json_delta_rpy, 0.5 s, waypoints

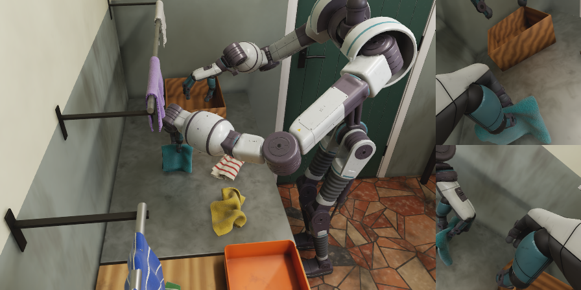R 620 -138 1064, 26 0 -97, 97 0 26, 64, tips 22 16 153, 30 100 155, 6 100 155. L 719 36 924, 0 0 -100, -14 99 0, 6, tips 20 -38 154, 27 -65 155, 6 -65 155. Base. Camera 666 1351 1913, -7 -79 -60, -100 10 -1

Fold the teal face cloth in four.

{"right": {"position": {"x": -0.2, "y": -0.7, "z": 0.5}, "thumb": {"thumb_x": -0.2, "thumb_y": -0.4, "thumb_z": 0.0}, "index": {"index_x": 0.0, "index_y": 0.1, "index_z": 0.0}}, "left": {"position": {"x": 28.9, "y": -12.8, "z": 25.0}, "rotation": {"roll": -0.3, "pitch": 0.2, "yaw": 12.7}, "grip": 0.00, "thumb": {"thumb_x": 4.0, "thumb_y": -26.7, "thumb_z": -8.8}, "index": {"index_x": 2.2, "index_y": 18.1, "index_z": -7.8}, "middle": {"middle_x": 0.7, "middle_y": 9.6, "middle_z": -4.9}}, "base": {"forward": 0.1, "left": 0.0, "turn_left": 0.0}}
